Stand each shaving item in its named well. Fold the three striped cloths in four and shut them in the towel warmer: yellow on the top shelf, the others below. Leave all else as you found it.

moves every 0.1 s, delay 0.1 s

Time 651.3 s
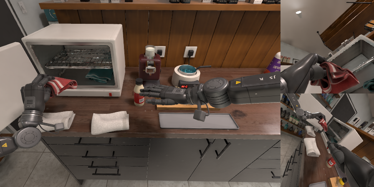C540 R516602349470594518419465547030t556604574i527644597m504653602r483644598l460623585e606527290 L404583367496515599501599485005t515455625i524435626m507435626r490457556l478458551e363569258 E500539

hold
hold
hold
hold
hold
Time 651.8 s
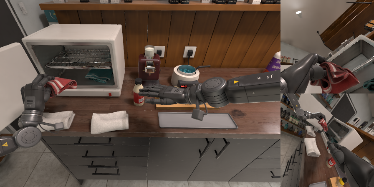C540 R515603350470594518419465547030t556604574i527644597m504653602r483644598l460623585e604527292 L403584368496515599501599485005t515455625i524435626m507435626r490457556l478458551e363570259 E500539

hold
hold
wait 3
L500499501
L500500503
L500501505
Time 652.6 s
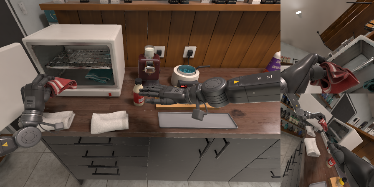C539 R515603350470594518419465547030t556604574i527644597m504653602r483644598l460623585e604527292 L403584368496515599501599485005t515455625i524435626m507435626r490457556l478458551e362570259 E500539

L499501505
L499501505
L500501504
L500501504
L500501505499500500500
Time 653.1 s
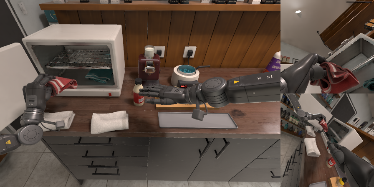C539 R515603350470594518419465547030t556604574i527644597m504653602r483644598l460623585e604527292 L402585371496515599501599485005t515455625i524435626m507435626r490457556l478458551e363571261 E500539

L499501505
L499500504
L499500504
L500500504
L500501505
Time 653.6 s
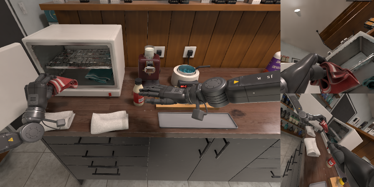C539 R515603350470594518419465547030t556604574i527644597m504653602r483644598l460623585e604527292 L401586374496516599501599484005t515455625i524435626m507435626r490457556l478458551e364571263 E500539

L500501505
L499501505
L499500504
L499501504
L500501504500501501500
